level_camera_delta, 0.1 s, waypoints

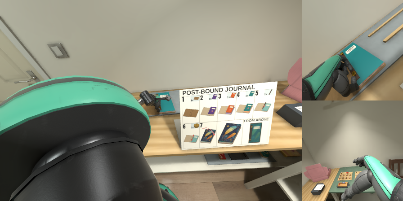R 513 -37 -268, 34 60 73, 94 -24 -24, 96, tips 15 -12 123, 21 106 124, 4 106 125, -13 107 122, -28 104 102. L 16 502 495, 16 99 4, -16 7 -99, 10, tips 18 -29 106, 18 -65 108, 7 -43 74, -10 -40 66, -21 -39 60. Base. Head 58 38. Camera 532, -5 65 75, 100 8 0

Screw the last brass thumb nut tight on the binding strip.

R500500500500500500500 L502502500500431501499t501500500i500500500m500500499l499499499 B499500500 E499500
